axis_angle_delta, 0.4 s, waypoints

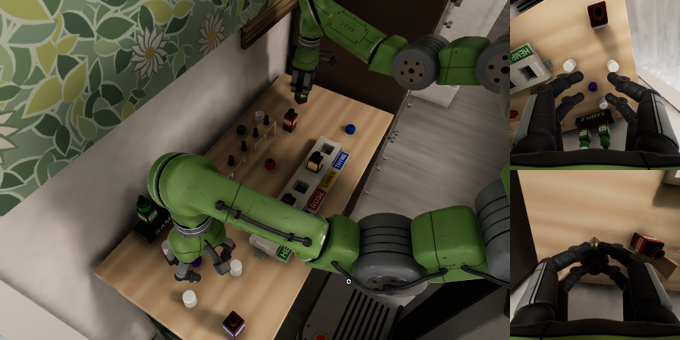R 540 -311 85, 0 0 -100, -16 99 0, 8, tips 19 -13 145, 18 11 145, -18 12 146, -18 -13 146. L 427 328 140, 0 0 -100, 38 93 0, 34, tips 18 25 146, 18 -25 146, -18 -25 146, -18 25 146. Base. Camera 208 511 763, 32 -53 -78, -84 -54 2

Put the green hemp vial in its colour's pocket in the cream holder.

right position: -3.4 9.6 6.1; rotation: 0.04 0.02 1.00 7.4; gripper: 0.0; thumb: 0.0 1.0 -0.4; index: 0.0 -1.6 -0.7; middle: 0.0 -1.7 -0.8; ring: 0.0 1.8 -0.8
left position: -0.1 0.1 0.0; rotation: -0.73 -0.68 0.01 0.1; gripper: 3.4; thumb: 0.0 0.1 0.0; index: 0.0 -0.1 0.0; middle: 0.0 0.0 0.0; ring: 0.0 0.0 0.0
